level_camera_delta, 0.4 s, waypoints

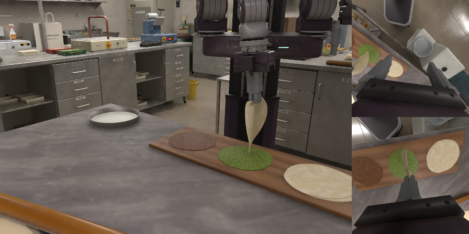R 210 217 782, 8 99 -8, 77 -11 -62, 3. L 504 106 877, 0 100 0, 98 0 -18, 94. Base. Camera 408, 0 32 95, 100 1 0

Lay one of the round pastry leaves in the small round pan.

R377500593502498501497 L500500500500500500500 B500500500
